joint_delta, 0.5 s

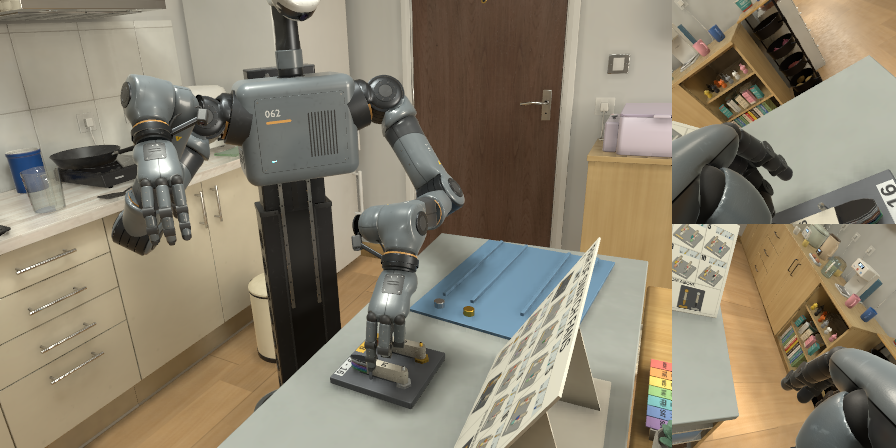R joints 19 38 9 138 41 -114 28, 480 -301 324, 0 1 -100, 100 0 0, 96, tips 17 -13 122, 29 106 123, 6 107 125, -18 107 121. L joints 33 21 -41 94 28 -65 19, 607 2 80, 0 -4 -100, -83 55 -2, 51, tips 17 -6 125, 27 -90 127, 6 -56 108, -13 -40 66. Torso joints 706. Base. Camera 1334 -259 596, -91 24 -34, 28 96 -7

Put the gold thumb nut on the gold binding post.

Rt500500500 L500500500500500500500545t500518497i502484496m500450516r500500500 B500500500
